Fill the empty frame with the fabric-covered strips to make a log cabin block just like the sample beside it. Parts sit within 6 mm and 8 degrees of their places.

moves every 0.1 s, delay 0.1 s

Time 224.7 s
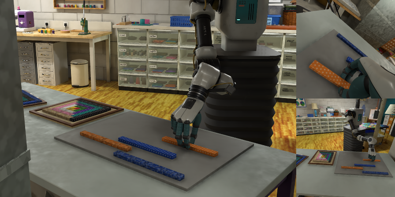C515 R533612524499600498436498423019t515529624i524563625m507563625r490540565l479539559e561574623

R501490501i499496499r500500497l501500497
R501486500r500500497l500500498
R500484501500501500500i500496499l500500498
R495485505500503500500r500500497l500501498
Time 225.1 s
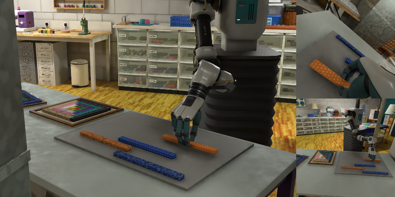C515 R533608524499600498436498423018t515530624i523563625m507563625r490540561l479539555e561573622

R487488510500506500500
R476491516500510500500
R468492521500514500500r500501498l500501498
R461494526500517499500
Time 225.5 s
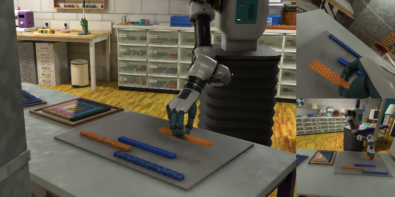C515 R526604529499600498428498430018t515530624i524563625m507563625r490540559l479540554e556575624

R457496529501519499500
R456497529501519499500r500502499
R456498529501519500500
R456498529500519500500
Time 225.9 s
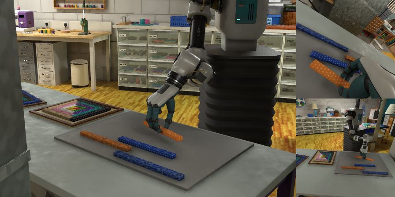C515 R510603539500600499414500449018t515530624i524563625m507563625r490541558l478541552e547576628

R456498530500519500500
R456498530501519499500
R457498529501519499500
R455498529501520499500
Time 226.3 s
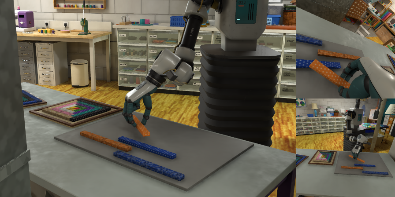C515 R491603551501600499403501474018t515530624i524563625m507563625r490542557l478541552e534576634

R456498529500519499500
R456498530500519500500
R458498529501519500500
R462499526501517500500
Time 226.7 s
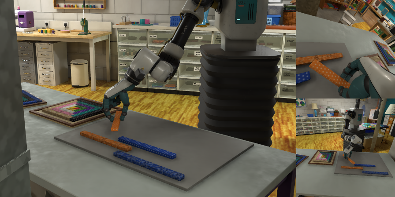C515 R470603564502600499400502506018t515530624i524563625m507563625r490542557l478541552e517570640

R467500522500514500500
R476501517500511500500
R484500511500507500500
R493499506500503500500
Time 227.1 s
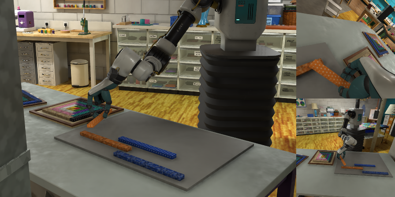C515 R457604572503600499403503525018t515530624i524563625m507563625r490542557l478541552e510566642

R499498502500501500500
hold
hold
hold
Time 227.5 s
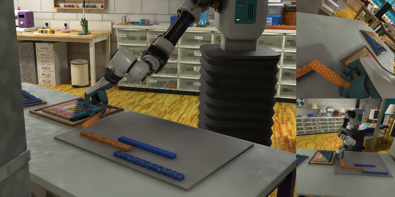C515 R456604573503600499404503527018t515530624i524563625m507563625r490542557l478541552e510566642

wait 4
B501499496
B502495485
B504489469
B506482453
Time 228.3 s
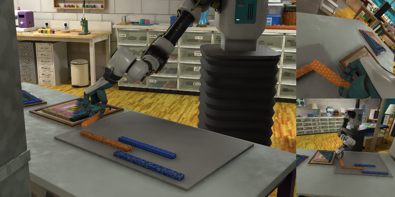C515 R453604577502600499404503529018t515530624i524563625m507563625r490542557l478541552e506566645

B507478441
B507475432
B508473428
B508474430
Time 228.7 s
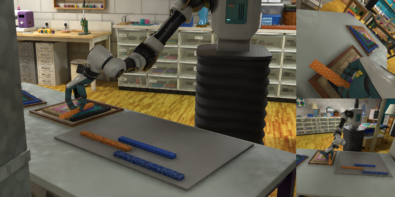C515 R427605602503600499411503546018t515530624i524563625m507563625r490542557l478541552e492566661

B507476434
B506480444
B505485458
B503491474
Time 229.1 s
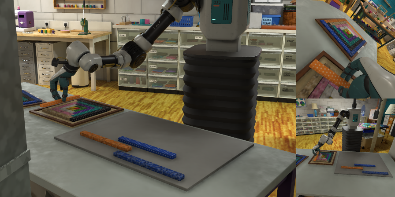C515 R408605632503600498421503561018t515530624i524563625m507563625r490542557l478541552e483566678

hold
hold
hold
hold
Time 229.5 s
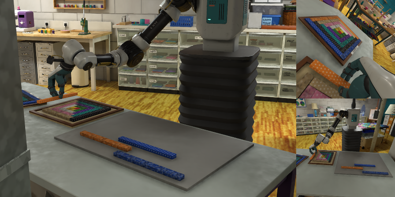C515 R406604637502600498422503563018t515530624i524563625m507563625r490542557l478541552e483566679

hold
hold
hold
Rt500506499m499495498
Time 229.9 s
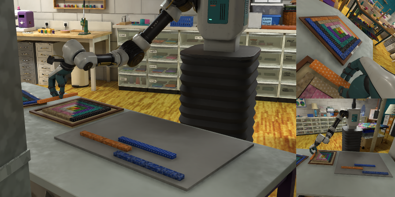C515 R406604638502600498422503563018t515530624i524563625m507563625r490542557l478541552e483566679

R502497500
hold
hold
R500502504
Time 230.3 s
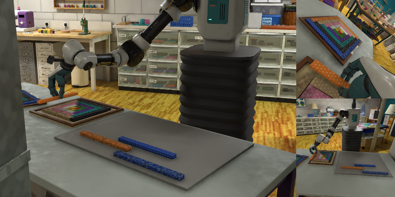C515 R406604637502600498422503563018t515529624i524562625m506562625r490542557l478541552e483566679

R499506508501500499500
R500509508503500500500
R502510503504500503500
R505508498503499504500
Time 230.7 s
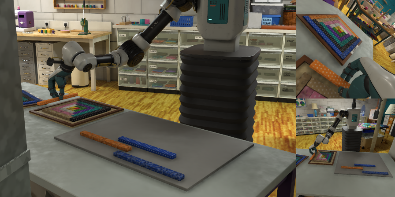C515 R405608640502600501422501563018t515529625i524562625m506562625r490542557l478541552e484567679

R507503495
R506500496500500500500
R504500498498501498500
R502500500496500496500
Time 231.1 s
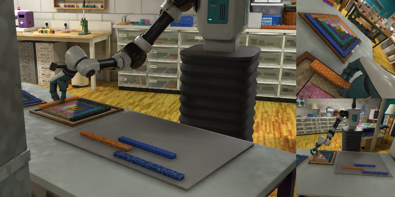C515 R407609639499600502422498562018t515529625i524562625m506562625r490542557l478541552e486568678

R500500502494500493500
R499500502493500492500
R499500502494500493500
R499499502496500495500
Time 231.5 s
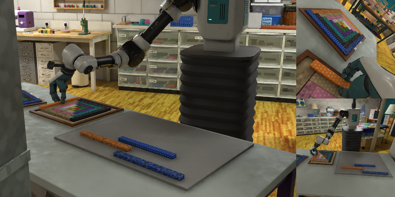C515 R407611639509599494423511562018t515529625i524562625m506562625r490542557l478541552e482565682

Rt500508498m500497499
hold
hold
Rt500505499i500498500m500498499
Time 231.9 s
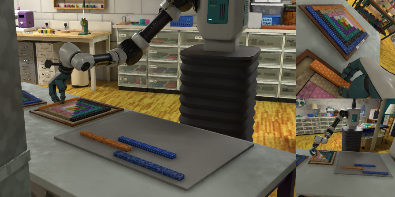C515 R407611639513599491423515562018t515529624i524562625m506562625r490542557l478541552e481565682

R502498500t500501500i500499500m500499500
Rt500498500i500501500m500501500
Rt500496500i500504500m500503500
hold
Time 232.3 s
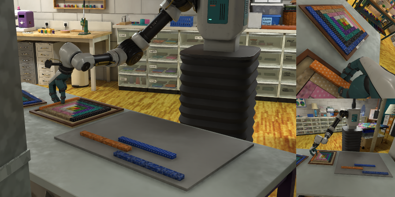C515 R407611639513599491423515562021t515527625i524563625m506563625r490542557l478541552e481565682

Rt500499500m500503500r500500501l500500501
Rm500502500r500499504l500499504
Rm500502500l500499503
R501496500r500500504
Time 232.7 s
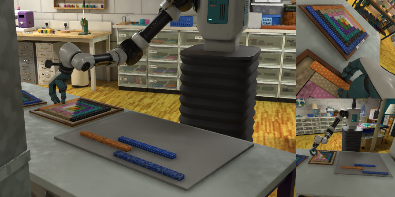C515 R407611639513599492423515562026t515526625i524567625m506566625r490542560l478540554e481565682

R501490500i500501500r499500503l501499503
R502485498500499500500r500500502
R505484493500497501500r500500502l501499503
R510487485500493501500r500500502l500500502
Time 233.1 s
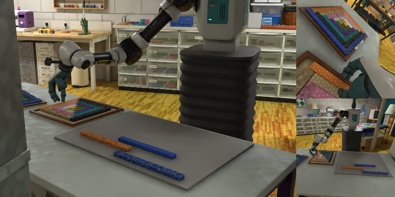C515 R407607638513599492422515561027t515526625i524567625m506567625r490542563l479539558e481564682

R516489474500489501500
R521491466499486502500r500499501
R524493460499483502500
R526495456500481502500r500499501
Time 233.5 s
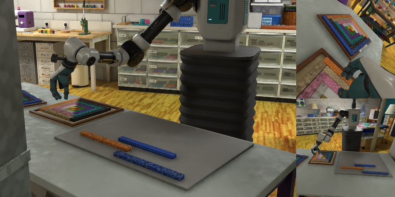C515 R414603627511599493413513547027t515526625i524568625m506567625r490541565l479539559e486568676

R527497455500481502500
R527499456499481502500
R527499455499481503500
R526498456499481503500
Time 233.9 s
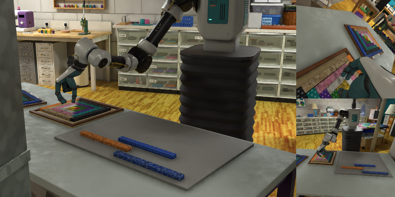C515 R425603608510599496403511521027t515526625i524568625m506567625r490540566l479539559e495573664

R527498456499481502500
R527498456499481502500
R527499456499481503500
R527498456499481503500
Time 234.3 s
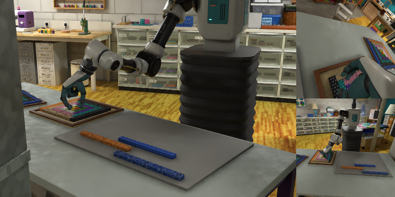C515 R435603590508600498400508494027t515526625i524568625m506567625r490540566l479539559e505574653

R527499457500481502500
R526498456499482502500
R527498456499481503500
R527498456499481503500
